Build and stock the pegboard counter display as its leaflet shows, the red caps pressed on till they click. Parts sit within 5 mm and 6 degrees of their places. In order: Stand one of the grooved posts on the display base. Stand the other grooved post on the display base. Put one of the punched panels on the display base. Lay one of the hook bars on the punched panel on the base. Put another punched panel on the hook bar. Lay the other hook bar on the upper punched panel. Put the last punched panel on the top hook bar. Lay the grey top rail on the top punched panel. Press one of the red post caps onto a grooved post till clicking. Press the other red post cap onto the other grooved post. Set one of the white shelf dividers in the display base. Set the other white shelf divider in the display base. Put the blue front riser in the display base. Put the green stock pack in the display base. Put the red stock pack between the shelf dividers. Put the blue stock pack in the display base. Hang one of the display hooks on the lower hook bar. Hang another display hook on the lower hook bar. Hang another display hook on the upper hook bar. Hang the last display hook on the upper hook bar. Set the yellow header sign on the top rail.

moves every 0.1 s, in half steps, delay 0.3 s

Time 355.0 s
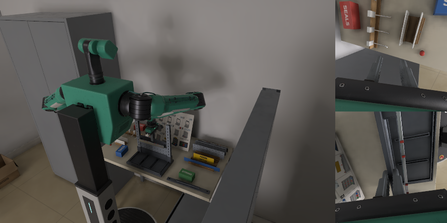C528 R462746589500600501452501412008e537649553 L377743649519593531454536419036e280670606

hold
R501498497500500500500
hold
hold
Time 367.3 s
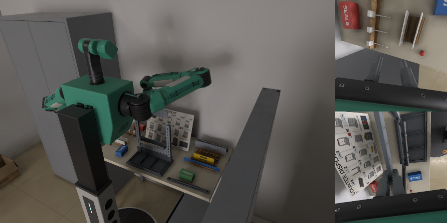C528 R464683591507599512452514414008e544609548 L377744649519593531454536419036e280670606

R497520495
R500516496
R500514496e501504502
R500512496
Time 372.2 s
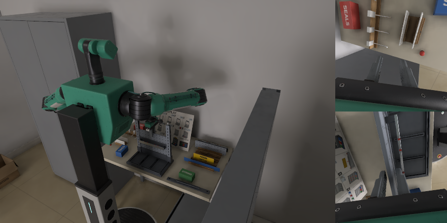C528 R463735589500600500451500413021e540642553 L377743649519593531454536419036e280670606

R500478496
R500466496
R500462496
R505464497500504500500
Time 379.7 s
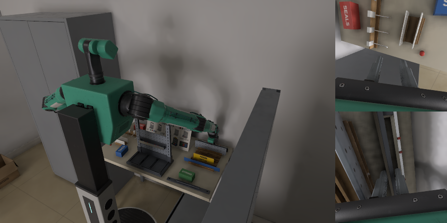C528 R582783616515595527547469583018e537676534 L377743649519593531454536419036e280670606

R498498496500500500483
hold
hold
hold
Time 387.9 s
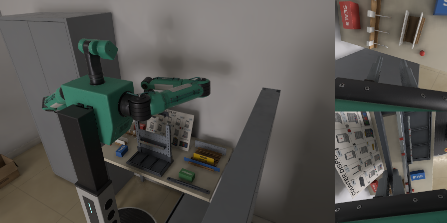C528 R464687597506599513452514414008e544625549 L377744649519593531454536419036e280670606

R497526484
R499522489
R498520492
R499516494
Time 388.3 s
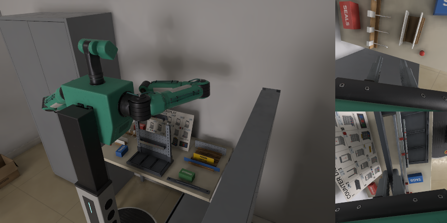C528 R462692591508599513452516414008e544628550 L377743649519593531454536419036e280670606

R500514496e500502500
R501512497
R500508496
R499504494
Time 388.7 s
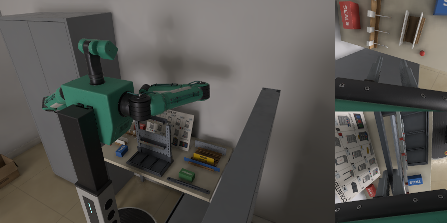C528 R462697590508599513452515414008e544631550 L377744649519593531454536419036e280670606

R500500491
R499498489
R497498490498500501500
R497500495491500504500
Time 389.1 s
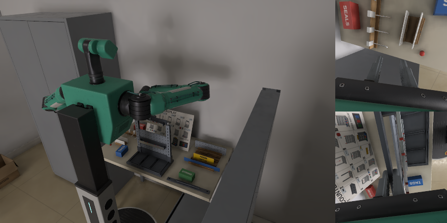C528 R462699590508599513452515414008e543631550 L377744649519593531454536419036e280670606

R498504501486500509500
R499504503488500508500
R503506501491500504500
R504506498493500503500
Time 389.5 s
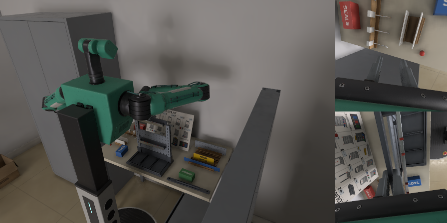C528 R461699589507599510452512413008e544632550 L377743649519593531454536419036e280670606

R504504498495500504500
R503502496
R503500496
hold
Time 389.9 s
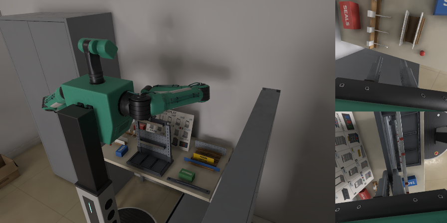C528 R461701590502600502451503413008e544633549 L377744649519593531454536419036e280670606

hold
R501510497
R501526497
R501536497
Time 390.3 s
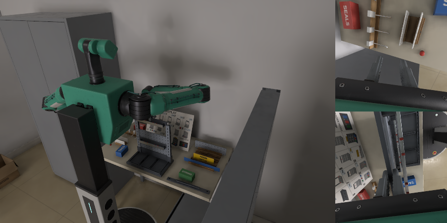C528 R462701590501600502451502413008e544634549 L377743649519593531454536419036e280670606

R501538497
R500542496500500500500
R501542497
R501542497
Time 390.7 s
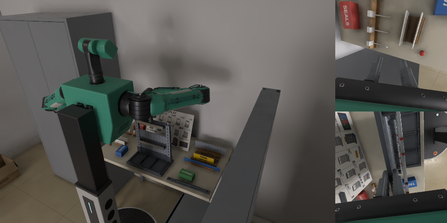C528 R462706590501600501451502413008e544637549 L377743649519593531454536419036e280670606

R501538497
R501538497e496518500
R501534497e496512502
R499526498e497514499
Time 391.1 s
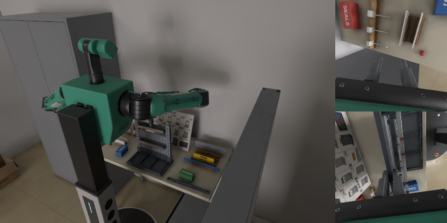C528 R462716590502600501451501413008e543642549 L377744649519593531454536419036e280670606

R501518497e498514496
R503512496e497510499
Re497502504
hold
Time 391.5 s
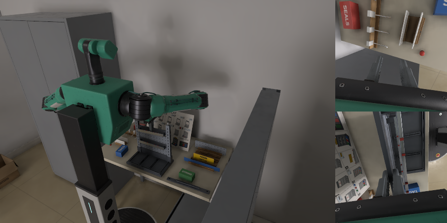C528 R461723590501600501451501413008e542646549 L377743649519593531454536419036e280670606

hold
R501498497500500500500
hold
hold
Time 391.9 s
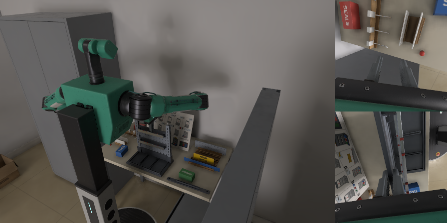C528 R462724590500600502451501413008e542647548 L377743649519593531454536419036e280670606

hold
R501498497500500500512
hold
hold
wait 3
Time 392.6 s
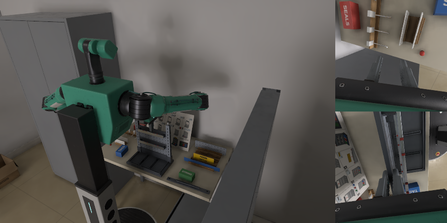C528 R462724590499600502451501413008e542647548 L377743649519593531454536419036e280670606

hold
hold
hold
hold
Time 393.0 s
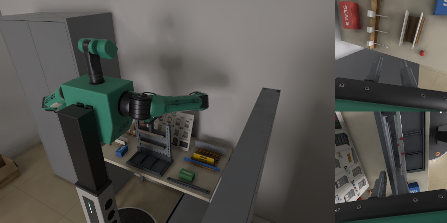C528 R462724590500600501451501413020e542647548 L377744649519593531454536419036e280670606

hold
R500488496499500498500
R503472496498500496500
R504458498
R510452497
R530460503
R556476511499498503500
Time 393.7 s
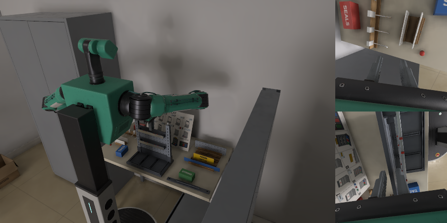C528 R462721590501600501451501413020e542645548 L377744649519593531454536419036e280670606

R581494517497498504500
R596508520497500504506
R602518518499500503500e530490443
R601522516499498503500
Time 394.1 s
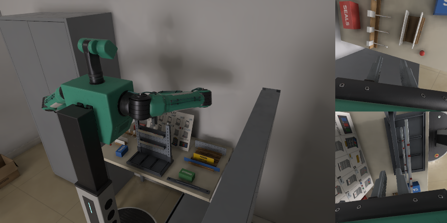C528 R471713592500600500452500412020e546640544 L377744649519593531454536419036e280670606

R601522516
R601522516
R602522513500500500500
R603522511
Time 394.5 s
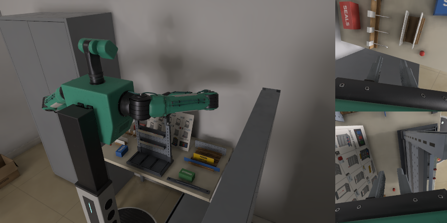C528 R490717596498600499453498412026e553637531 L377743649519593531454536419036e280670606

R603522511500500500500e509496473
R602522509
R602522509
R602522509
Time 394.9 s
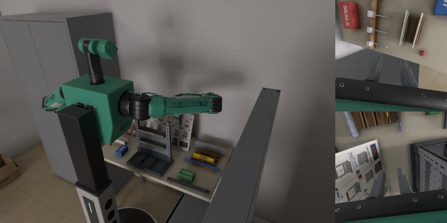C528 R515723600497600498453497412026e556638522 L377743649519593531454536419036e280670606

R603522506
R603524506e498510496
R601526507503502496500e496508506
R598530506e494510512
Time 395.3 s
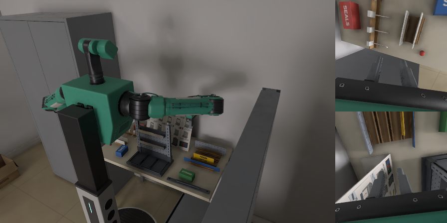C528 R538728602497600498453496412026e557639518 L377743649519593531454536419036e280670606

R593544504503500496500
R586556503503500496500
R566566504503502496500
R544574503
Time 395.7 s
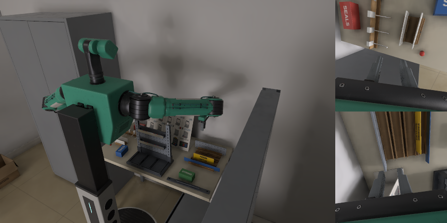C528 R558734603498600499452498412026e557641519 L377743649519593531454536419036e280670606

R522566500501500497500
R506548499
R499524498
hold
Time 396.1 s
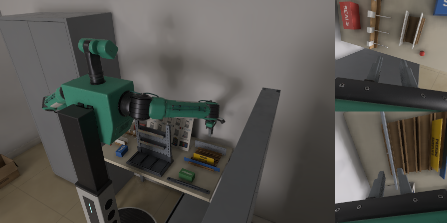C528 R573748604499600500452499412026e553650524 L377743649519593531454536419036e280670606

hold
hold
hold
hold
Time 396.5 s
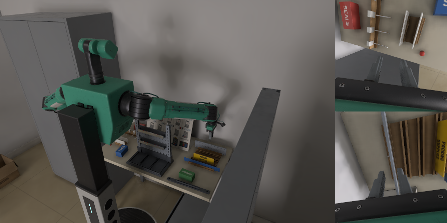C528 R574755604500600500452500412026e551654526 L377743649519593531454536419036e280670606

R497498499
R496498500
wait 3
R500514496
R500532496e487518519
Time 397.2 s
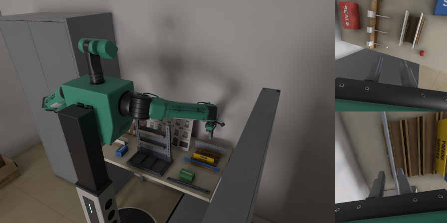C528 R574755605500600500452500412026e551654526 L377743649519593531454536419036e280670606

R500544496e481526525
R501548497500500500500e476532525
R497550495498500501500
R500544496
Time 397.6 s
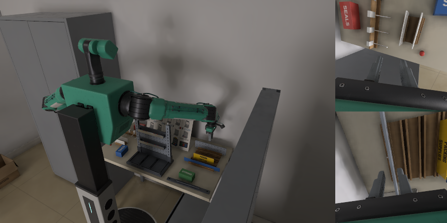C528 R574759604500600500452500412026e550656527 L377743649519593531454536419036e280670606

R501536497
R499530498502500499491
R498526496
R498522496
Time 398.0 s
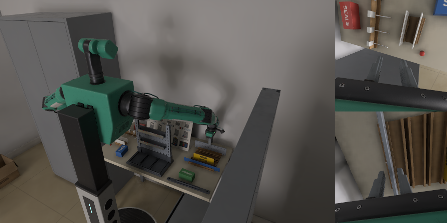C528 R574771604499600499452499412026e545663532 L377743649519593531454536419036e280670606

R498512496
hold
R499496498500500500500
R499498498500500500483
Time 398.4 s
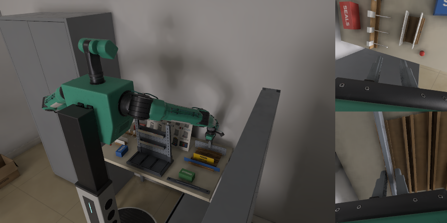C528 R574776604500600499452499412017e542668534 L377743649519593531454536419036e280670606

hold
hold
hold
R499490498
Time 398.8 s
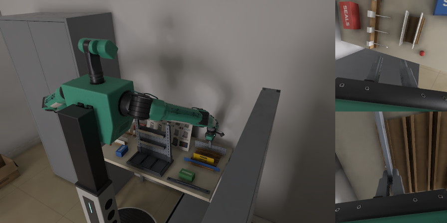C528 R574777604500600499452499412008e542668535 L377743649519593531454536419036e280670606

R499476498
R499466498
R498464496
R498472496
R501484497
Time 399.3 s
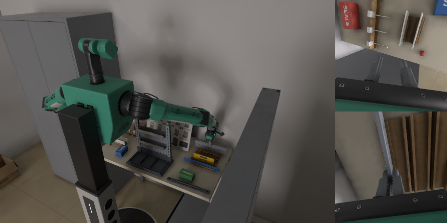C528 R574775604500600499452499412008e543667534 L377744649519593531454536419036e280670606

hold
hold
R497480499
R497460495e516472492
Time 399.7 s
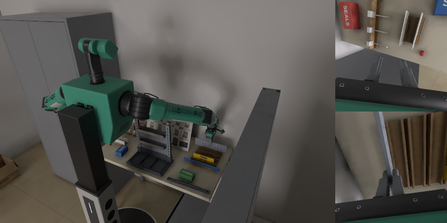C528 R574770604500600499452499412008e546663531 L377743649519593531454536419036e280670606

R497438488500502500500e527456478
R491420482e534448464
R483410473502504499500e538444449
R474406464502508499500e535442439
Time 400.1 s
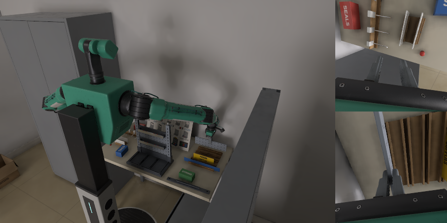C528 R574766604500600499452499412008e548660529 L377743649519593531454536419036e280670606

R460410464502508499500e529448444
R449414471501508497500
R438420490501506497500
R430424507504504498500
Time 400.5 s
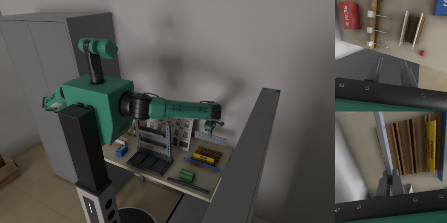C528 R570748598501600500449501414008e556647517 L377743649519593531454536419036e280670606

R424430517504502498500
R421434520504500498500
R417438522504500498500e499474525
R413444517
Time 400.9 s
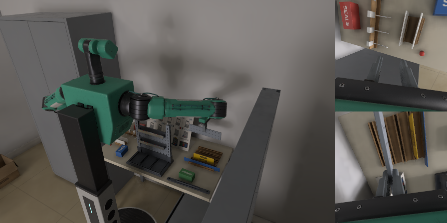C528 R558730596503600502445504417008e559638509 L377743649519593531454536419036e280670606

R410446512502498499500
R410448507504496498500
R409450504
R408454498503498501500
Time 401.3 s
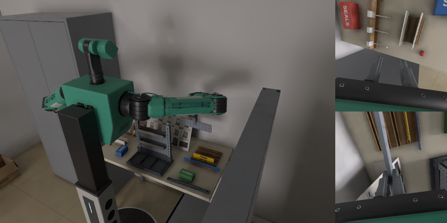C528 R540717601505600505445506417008e559633512 L377743649519593531454536419036e280670606

R406458494503496501500e490484536
R407456491502496499500
R405456488502496499500
R405458486502496499500
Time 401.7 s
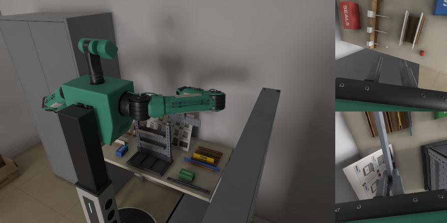C528 R523708602506600507446509416008e559631517 L377743649519593531454536419036e280670606

R406458485502496499500
R406456485503496501500
R408454484503496501500e479478557
R411454485502498499500e473474559
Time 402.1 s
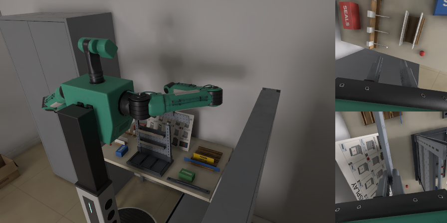C528 R499698600506599509449511415008e556627526 L377744649519593531454536419036e280669606

R418454486502498499500e469476559
R427456486502498499500
R446464490
R467474491
